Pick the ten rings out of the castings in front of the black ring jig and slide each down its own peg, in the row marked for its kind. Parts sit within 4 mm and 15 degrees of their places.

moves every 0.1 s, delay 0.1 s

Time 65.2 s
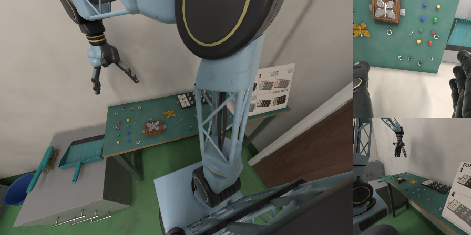C550 R427584377500600500406500466152t500408676i530590678m500590678r470590678e517507305

hold
Ri500503499r500503499
Ri500513494r500513494
Ri500520490r500520490
Ri500527483r500527483
Ri500521485r500521485
Ri500513489r500513489
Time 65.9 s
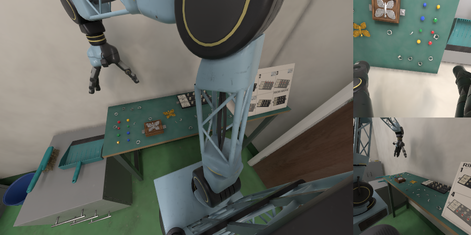C550 R427584377500600500406500466152t500407676i530615665m500590678r470615665e517507305

Ri500507494r500507494
hold
hold
R505501501t500504500m500497500
R513502502499500500500t500507500m500493500
R525503505498500499500t500510500m500490500
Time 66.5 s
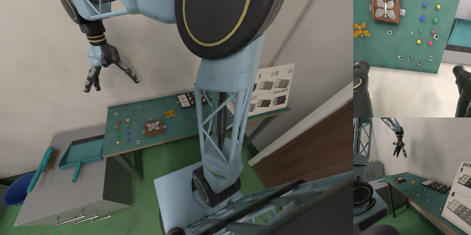C550 R427585377500600500406500466152t500408676i530625656m500589678r470625656e518507305

R536504508497501499500t500510499m500490499
R545506509496501499500t500509499m500490499
R553507510496501498500t500508500m500490500
R557507512496501498500t500507500m500490500
R558507512495501498500t500506500m500489500
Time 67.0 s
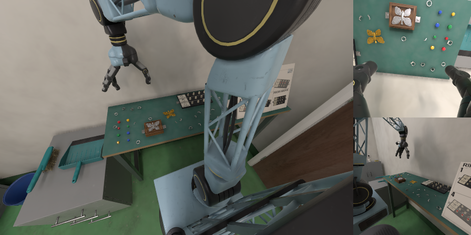C550 R448587381501600495406500467126t500423676i530625657m500573678r470625657e524505299

R558507512495501498500t500507500m500489500
R557508512495501497500t500507500m500489500
R557508511496501497500t500508499m500495500
R557508511496501497500t500508499m500496500
R558508512495501498500t500509500
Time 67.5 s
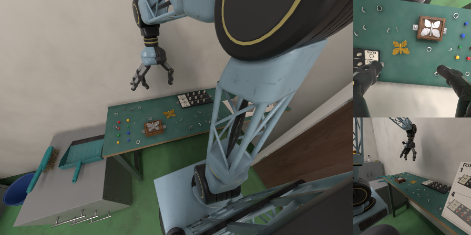C550 R482592387504599486405499469100t500434676i530625657m500557678r470625657e530504295

R557508512495501498500t500499500i500499501m500494500r500499501
R557508512495501497500t500507501i500494505m500482499r500494505
R557508511496501497500t500501500i500500501m500501500r500500501
R557509513496501498500t500504500
R558508512496501498500t500503499m500508500
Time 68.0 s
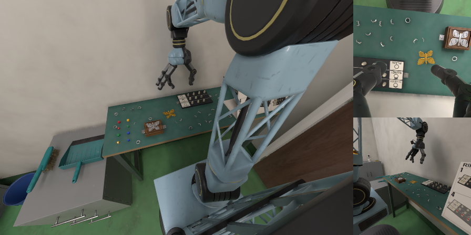C550 R509596392506597478404499470083t500440676i530622659m500546678r470622659e533504298

R558508512495501497500t500502500m500504500
R557508511495501497500t500501500i500501499r500501499
R552508511496501498500m500501500
R544506509497501498500
R533505507498500498500
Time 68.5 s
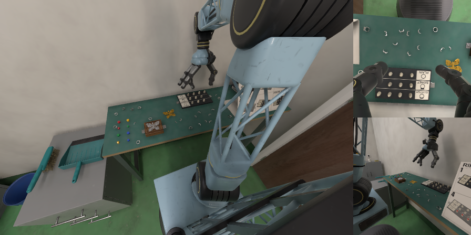C550 R539600397508595470404499472090t500442676i530624657m500555678r470624657e537506307

R522503505499500498500
R512501502
R504500501500500499500
R500500500
hold
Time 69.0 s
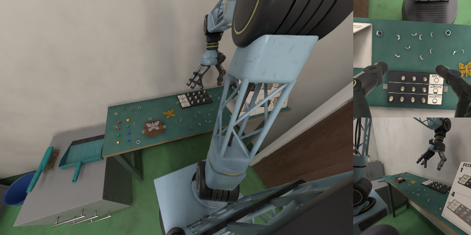C550 R550601399509594467404500473090t500442676i530624657m500555678r470624657e539507311

hold
R502501503t500504500m500496500
R507503509501501501500t500507500m500493500
R513507517503502502500t500510498m500490497
R519510524505503502500t500511492m500489491
R525512531506504503500t500512488m500489487e505507521
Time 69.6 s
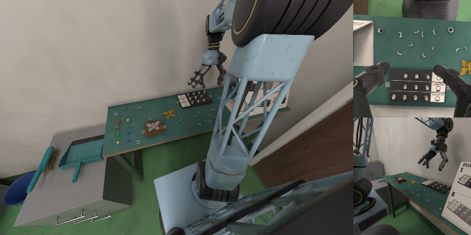C550 R553603403508595469403499474077t500448676i530624657m500549677r470625657e540508313

R529513536507504504500t500511485m500490486e504509525
R531514540508504503500t500511489m500490491e505510526
R532515540509504503500t500508493m500490496e506511526
R530514536509504503500t500505497m500491499e506511524
R525512531508503502500t500503499e505510520
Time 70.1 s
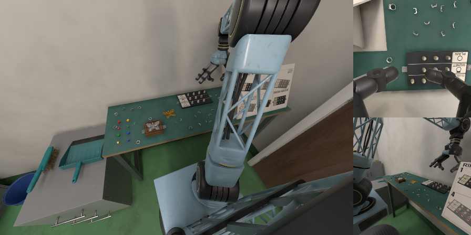C550 R568610422500598480402496481042t500466659i530625657m500531661r470625657e543513327

R519508523506503501500t500503501e504507514
R512505515504502501500t500501503
R507503508t500501500i500498502m500494498r500498502
Rt500502500i500501500m500499500r500501500
R500500501501500500500t500502499i500501500m500499499r500501500
